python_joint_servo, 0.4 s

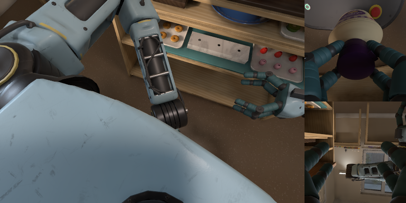R joints 48 66 -63 112 -40 55 5, 391 -82 633, -13 93 -33, -99 -15 -4, 73, tips 18 -45 131, 19 44 131, -19 44 131, -19 -45 131. L joints 91 16 -121 140 66 -70 41, 189 52 476, 0 0 -100, -6 100 0, 28, tips 19 22 130, 19 -22 130, -19 -17 129, -19 17 129. Torso joints 334. Base. Head 35 69. Camera 98 31 1008, 29 21 -93, 57 -82 0
right.servo_j([0.842, 1.144, -1.098, 1.956, -0.692, 0.965, 0.092])
right.gripper.move(0.073)
right.move_thumb(0.018, -0.045, 0.131)
right.move_index(0.019, 0.044, 0.131)
right.move_middle(-0.019, 0.044, 0.131)
right.move_ring(-0.019, -0.045, 0.131)
left.servo_j([1.590, 0.285, -2.120, 2.448, 1.145, -1.219, 0.723])
left.gripper.move(0.028)
left.move_thumb(0.019, 0.022, 0.130)
left.move_index(0.019, -0.022, 0.130)
left.move_middle(-0.019, -0.017, 0.129)
left.move_ring(-0.019, 0.017, 0.129)
torso.move(0.334)
base.move(0.000, 0.000, 0.000)
head.move(0.612, 1.200)

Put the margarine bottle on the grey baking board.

right.servo_j([0.823, 1.172, -1.092, 1.967, -0.677, 0.959, 0.072])
right.move_thumb(0.018, -0.044, 0.132)
right.move_index(0.019, 0.045, 0.131)
left.servo_j([1.649, 0.413, -2.069, 2.421, 1.256, -1.214, 0.690])
left.gripper.move(0.013)
left.move_thumb(0.018, 0.003, 0.123)
left.move_index(0.022, 0.009, 0.114)
left.move_middle(-0.016, 0.003, 0.120)
left.move_ring(-0.016, -0.003, 0.120)
head.move(0.611, 1.200)
